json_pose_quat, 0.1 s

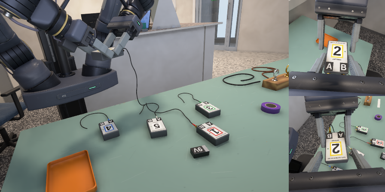R 505 2 279, -15 74 -66, 98 21 0, 74. L 496 40 280, 16 -74 -65, -98 -21 0, 54. Camera 1022 -207 362, -76 52 -40, 59 80 -9
{"right": {"position": [0.505, 0.002, 0.279], "rotation": [0.320, -0.573, -0.707, -0.262], "gripper": 0.074}, "left": {"position": [0.496, 0.040, 0.280], "rotation": [0.264, 0.706, -0.572, 0.323], "gripper": 0.054}}

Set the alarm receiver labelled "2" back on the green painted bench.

{"right": {"position": [0.505, 0.000, 0.281]}, "left": {"position": [0.496, 0.041, 0.280], "gripper": 0.045}}
